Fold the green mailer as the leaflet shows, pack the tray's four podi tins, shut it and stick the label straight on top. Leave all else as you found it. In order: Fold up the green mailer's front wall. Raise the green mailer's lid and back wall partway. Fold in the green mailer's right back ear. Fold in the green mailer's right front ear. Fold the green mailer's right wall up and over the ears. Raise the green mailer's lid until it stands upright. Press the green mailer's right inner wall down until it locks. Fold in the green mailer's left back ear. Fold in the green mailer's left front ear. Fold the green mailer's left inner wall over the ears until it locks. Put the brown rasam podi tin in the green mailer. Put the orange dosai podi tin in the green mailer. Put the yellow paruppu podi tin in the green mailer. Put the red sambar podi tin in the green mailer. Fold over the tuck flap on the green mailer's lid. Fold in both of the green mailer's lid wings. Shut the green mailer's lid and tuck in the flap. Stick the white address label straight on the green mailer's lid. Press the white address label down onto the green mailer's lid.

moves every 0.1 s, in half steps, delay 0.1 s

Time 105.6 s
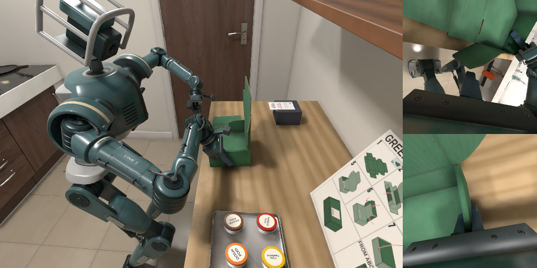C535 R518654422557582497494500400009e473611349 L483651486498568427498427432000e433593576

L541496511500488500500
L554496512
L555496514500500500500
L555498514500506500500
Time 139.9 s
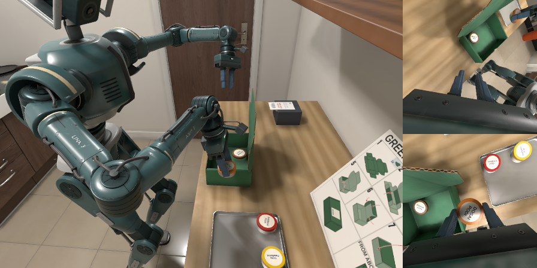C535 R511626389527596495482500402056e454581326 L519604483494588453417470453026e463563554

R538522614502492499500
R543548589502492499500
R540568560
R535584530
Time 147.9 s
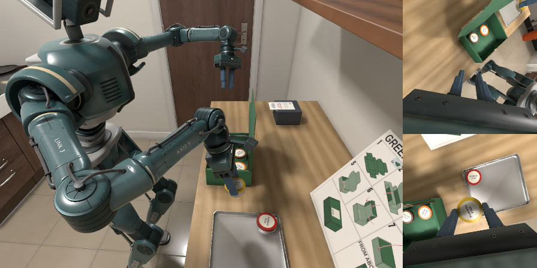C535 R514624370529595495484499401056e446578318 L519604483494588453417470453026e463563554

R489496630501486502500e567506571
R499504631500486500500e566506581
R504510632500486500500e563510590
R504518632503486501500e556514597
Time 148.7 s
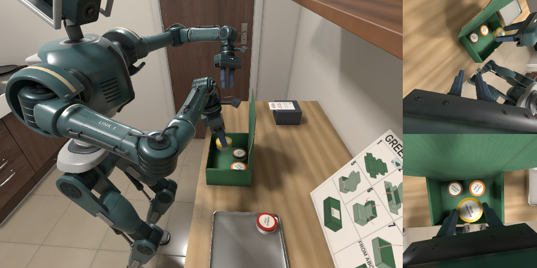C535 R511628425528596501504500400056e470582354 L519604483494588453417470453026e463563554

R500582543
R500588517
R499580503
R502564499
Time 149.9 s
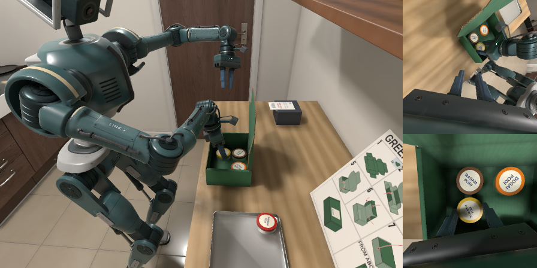C535 R512653436528596502508500400056e469594365 L519604483494588453417470453026e463563554

hold
hold
R502502499500500500510
hold
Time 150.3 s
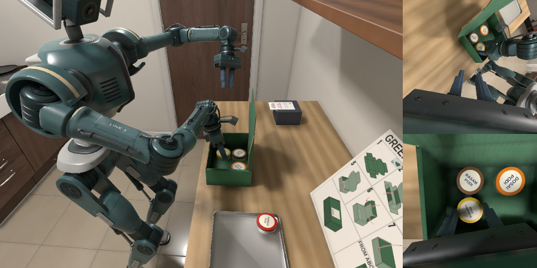C535 R512653436529596502508500400056e469594365 L519604483494588453417470453026e463563554

hold
hold
R498496501
R492472498501500502500
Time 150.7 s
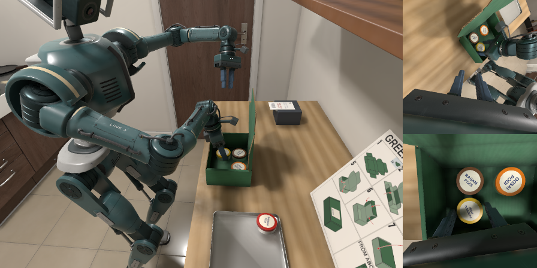C535 R512653436529596502508500400066e469594365 L519604483494588453417470453026e463563554

R482442495
R478420493
R477412491500500500503
R488430460500496500500e501466456
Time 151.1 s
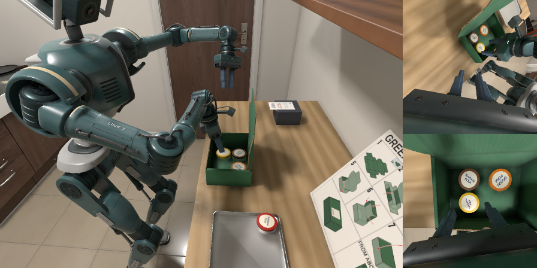C535 R508640435528596503508500400066e470590362 L519604483494588453417470453026e463563554

R500456421500492500505e486470418
R508480391500492500500
R512494381500490500504
R515502379500488500500
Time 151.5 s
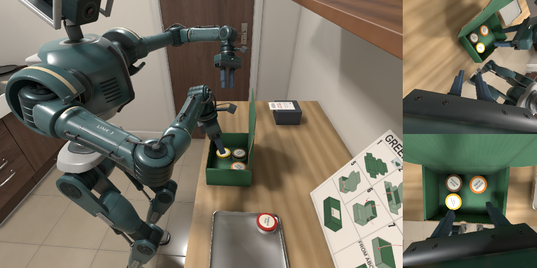C535 R508632418528596504513501401076e467585348 L519604483494588453417470453026e463563554

R517504378500488500500
R518506380500488500500
R518506380500488500500
R522508382501488502500e444480439
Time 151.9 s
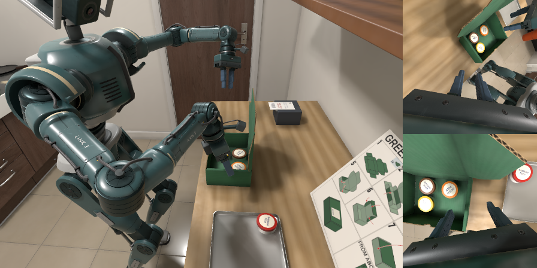C535 R512633392528596507523501403076e455583328 L519604483494588453417470453026e463563554

R528508380498488501500
R541510386498488501500
R556514397498486501500
R576518408497486502500
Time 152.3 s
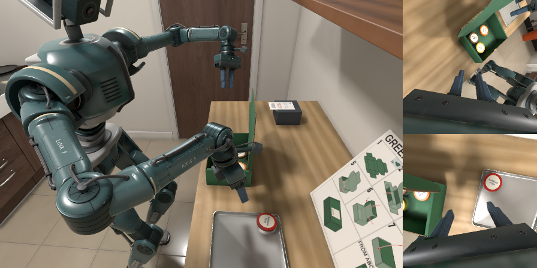C535 R519634368527596510531501405076e445579317 L519604483494588453417470453026e463563554

R585518421497486502500
R561518451
R527518482499496498500
R504514499
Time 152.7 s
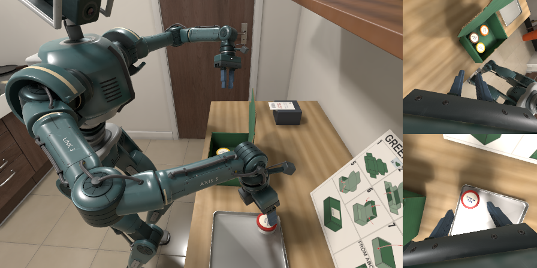C535 R534638354525596511538501408076e449580321 L520604483494588453417470453026e463563554

hold
hold
hold
R508522504
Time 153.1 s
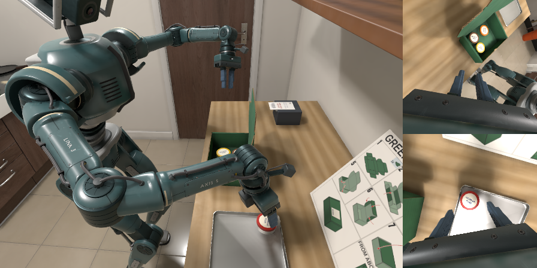C535 R534639354526596511539500408076e449581321 L519604483494588453417470453026e463563554

R517546508
R517554508
R513548505
R509542503
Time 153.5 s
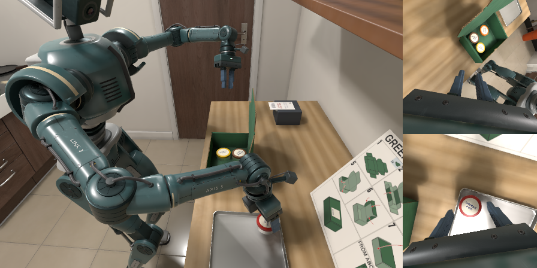C535 R537648355525596511539500408076e452584325 L520604483494588453417470453026e463563554

R507534503
R504520502
hold
hold
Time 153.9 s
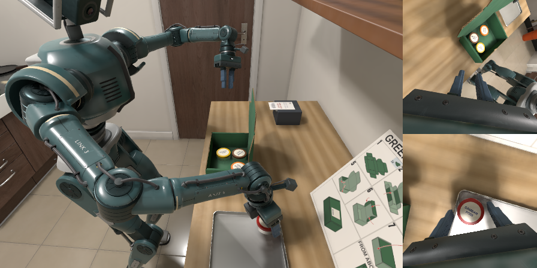C535 R538654356526596511539500408076e453587328 L519604483494588453417470453026e463563554

R500500500498500501494
Re504492499
R500500500500500500494
R501500497500500500494
R500500500500500500494
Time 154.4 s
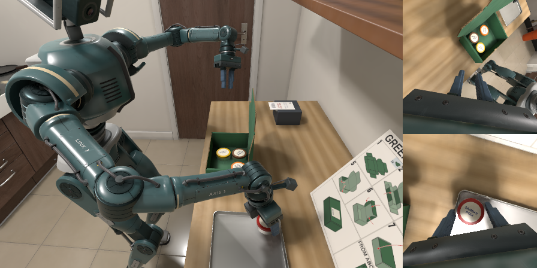C535 R538654356525596510539500408068e454586328 L519604483494588453417470453026e463564554

R500500500500500500494
R500500500500500500494
R500500500500500500494
hold
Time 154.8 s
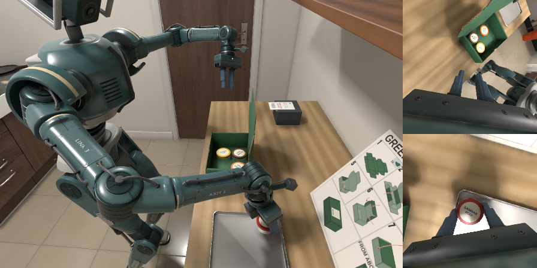C535 R538654356525596511539500408057e454586328 L519604483494588453417470453026e463563554

hold
R500500500500500500494
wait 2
R496460501
R488420503
R462406516502504499500
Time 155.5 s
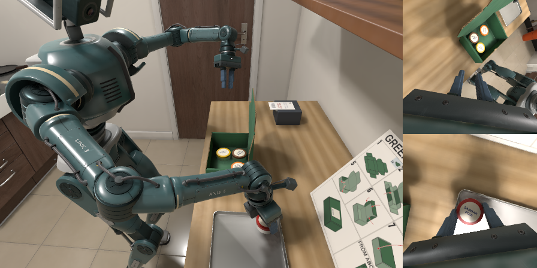C535 R537652356525596511539500408056e453585327 L520604483494588453417470453026e463563554

R432420531502510499500
R413436549500514500500e459472457
R408448567501514502500e471478471
R420458590501516502500e496488493
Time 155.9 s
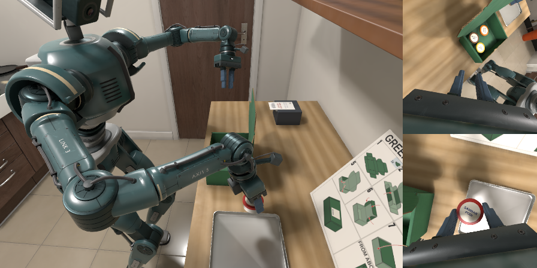C535 R525634362527596509533500406056e446579318 L519604483494588453417470453026e463563554

R438466609501516502500e524498518
R459474622501516502500e550504541
R472482627500516500500e566508562
R485498628500516500500e571510577
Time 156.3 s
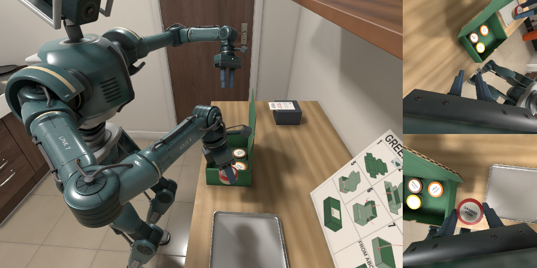C535 R511627383527596506522500402056e450578321 L519604483494588453417470453026e463563554

R492516628502516499500
R500542611502514499500
R501566584500510500500
R499584549
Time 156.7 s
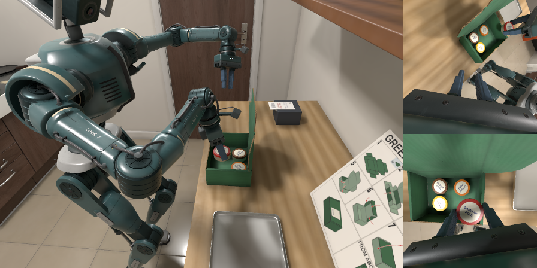C535 R509630409527596503511500401056e463582338 L519604483494588453417470453026e463563554

R497590521
R499582503
R502564499
R502546499e495514503
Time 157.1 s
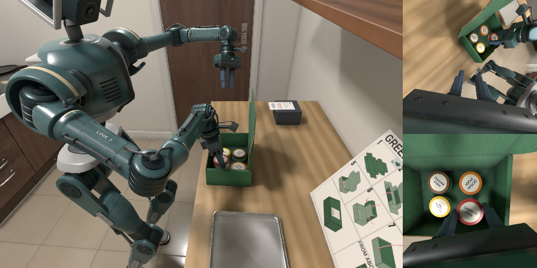C535 R509648416527596502508500400056e464591346 L519604483494588453417470453026e463563554

R502530499
R500514500
hold
hold
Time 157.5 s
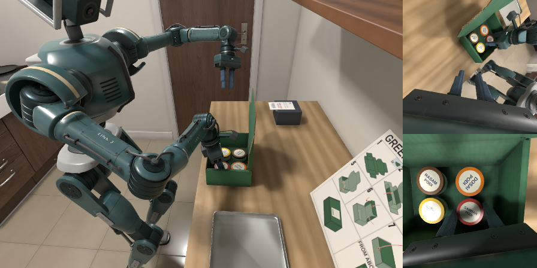C535 R509655416528596502509500400057e463593346 L519604483494588453417470453026e463563554

R499502498500500500510
hold
hold
hold
